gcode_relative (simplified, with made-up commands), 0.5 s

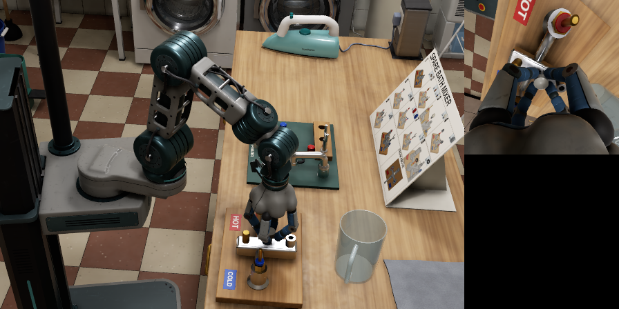R 453 -250 92, 0 0 -100, 89 -46 0, 22, tips 0 -20 158, 19 0 157, 0 20 158, -22 0 157. Base. Camera 187 -1316 1221, 12 77 -63, 99 -13 3

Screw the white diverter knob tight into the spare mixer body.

G91 G1 X-0.3 Y0.1 Z-0.1 A0.1 B0.1 C-61.3 S7.4
